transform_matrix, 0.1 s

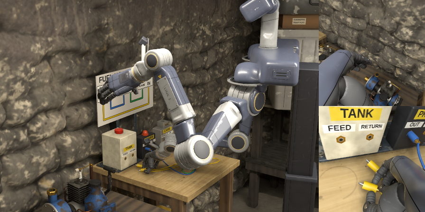R 582 -204 -4, 36 22 -91, 52 -85 0, 4, tips 18 35 106, 18 65 108, 6 43 74, -10 40 66, -21 39 59. L 504 290 516, 30 -64 -70, -89 -46 4, 96, tips 15 12 123, 21 -106 124, 4 -106 125, -13 -107 122, -28 -104 102. Base. Camera -56 1700 907, 27 -92 -28, -96 -28 0
right matrix: 0.774 0.520 0.360 0.582 0.472 -0.854 0.218 -0.204 0.421 0.002 -0.907 -0.004; gripper: 0.004; thumb: 0.018 0.035 0.106; index: 0.018 0.065 0.108; middle: 0.006 0.043 0.074; ring: -0.010 0.040 0.066; little: -0.021 0.039 0.059
left matrix: 0.346 -0.889 0.299 0.504 -0.614 -0.456 -0.644 0.290 0.709 0.039 -0.704 0.516; gripper: 0.096; thumb: 0.015 0.012 0.123; index: 0.021 -0.106 0.124; middle: 0.004 -0.106 0.125; ring: -0.013 -0.107 0.122; little: -0.028 -0.104 0.102
base: 0.000 0.000 0.000

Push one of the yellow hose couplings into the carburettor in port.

right matrix: 0.774 0.520 0.360 0.582 0.472 -0.854 0.219 -0.204 0.421 0.001 -0.907 -0.004; thumb: 0.018 0.034 0.106; index: 0.017 0.065 0.108; middle: 0.006 0.043 0.075
left matrix: 0.346 -0.889 0.300 0.504 -0.615 -0.456 -0.643 0.290 0.708 0.038 -0.705 0.516
